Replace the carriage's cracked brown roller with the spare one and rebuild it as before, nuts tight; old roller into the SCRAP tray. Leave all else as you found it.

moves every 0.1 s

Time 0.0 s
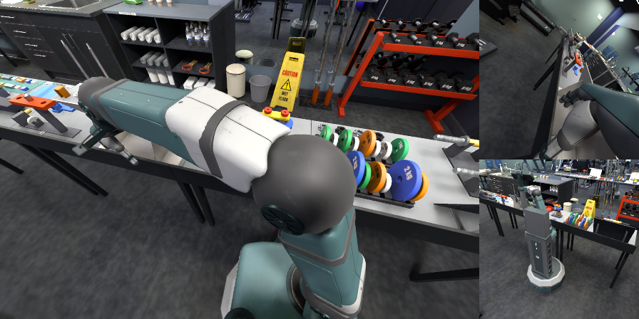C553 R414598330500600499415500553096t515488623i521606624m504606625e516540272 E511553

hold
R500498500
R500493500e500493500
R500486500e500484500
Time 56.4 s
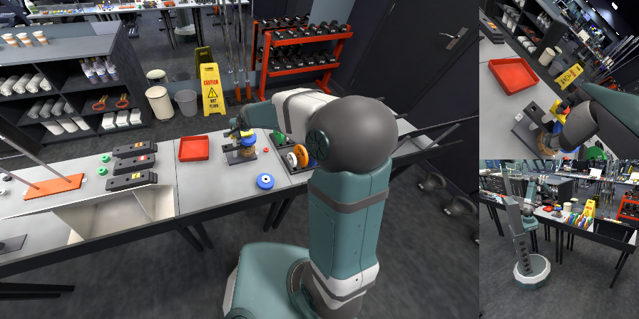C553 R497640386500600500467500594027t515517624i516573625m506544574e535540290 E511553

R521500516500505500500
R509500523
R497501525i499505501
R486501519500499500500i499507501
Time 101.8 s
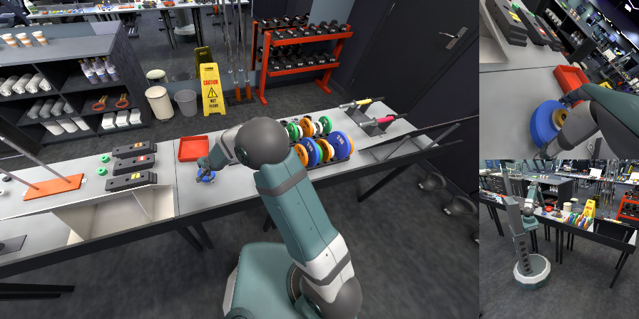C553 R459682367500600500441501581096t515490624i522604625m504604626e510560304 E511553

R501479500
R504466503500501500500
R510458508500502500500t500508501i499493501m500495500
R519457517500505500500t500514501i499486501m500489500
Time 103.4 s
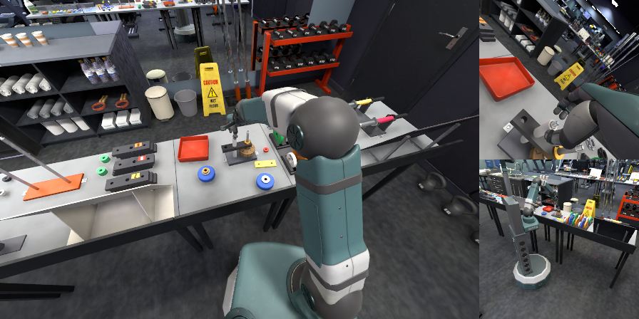C553 R493645397500600500467500594033t515523624i521571625m504571625e532547299 E511553

R503528501501500500500
R501521500i500501500m500501500
R500514499500500500500
R500507499
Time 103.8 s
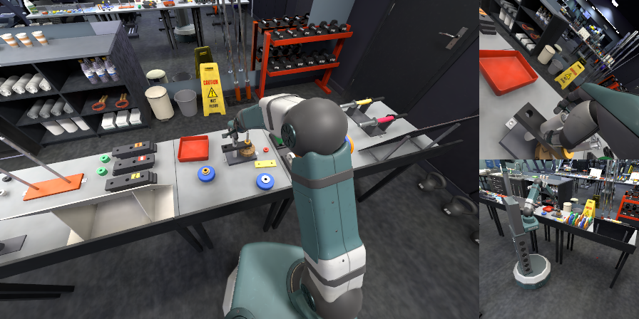C553 R493654397500600500467500594035t515522625i521572625m504572625e530550303 E511553

hold
hold
Rt500506500i500495500m500495500
hold
Rt500506500i500495500m500495500
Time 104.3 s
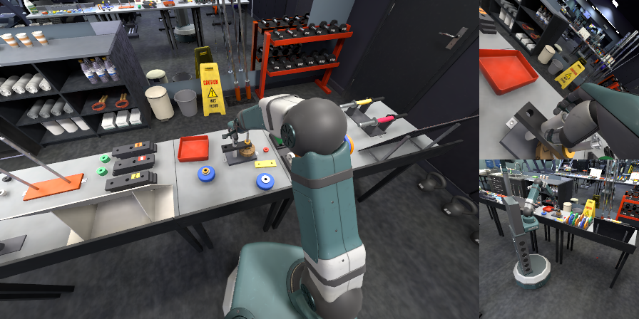C553 R493654397500600500467500594027t515526625i521568625m504568625e530550303 E511553

Rt500505500i500495500m500495500
Rt500505500i500495500m500495500
Rt500504500i500495500m500495500
Rt500505500i500495500m500495500
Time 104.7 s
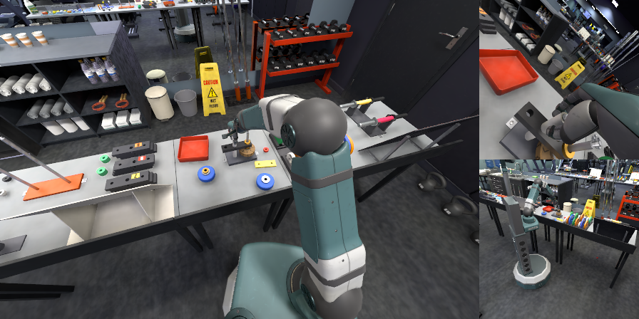C553 R493654397500600500467500594017t515531625i521563626m504563625e530550303 E511553

Rt500500499i500499500m500495500
Rt500505498i500497499m500499499
Rt501511497i500494498m500498498
R500500500
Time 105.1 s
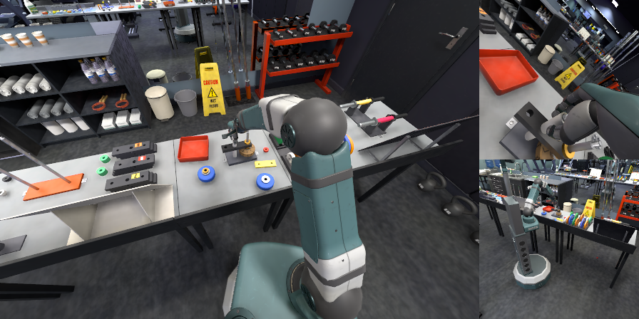C553 R493654397500600500467500594014t515532624i521561626m504561625e530550303 E511553

hold
Ri499494498m501497499
hold
Ri499493498
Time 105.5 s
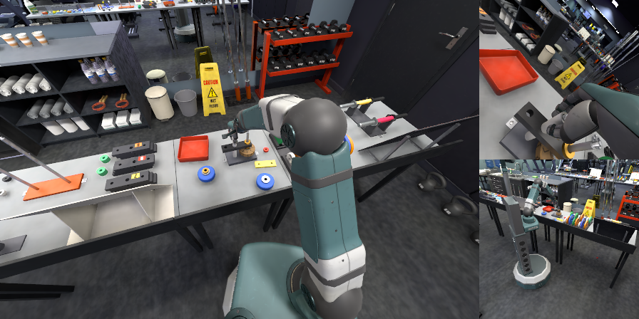C553 R493654397500600500467500594014t516533624i521561625m504562625e530550303 E511553

R500499500t500510497
R500495500
R500489500m500496499
R500480500t501511497
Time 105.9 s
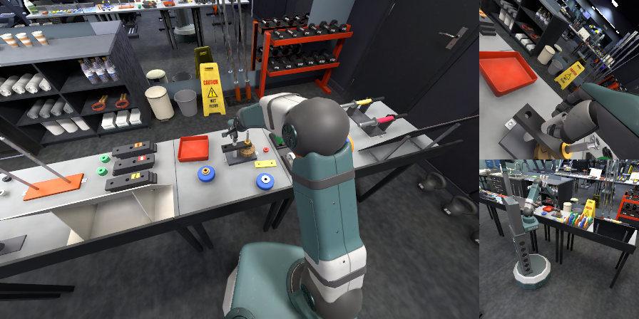C553 R493651397500600500467500594014t515533624i521561626m504561626e531549302 E511553

R500472500m500496498
R500463500i500492497
R501460500
R501466500
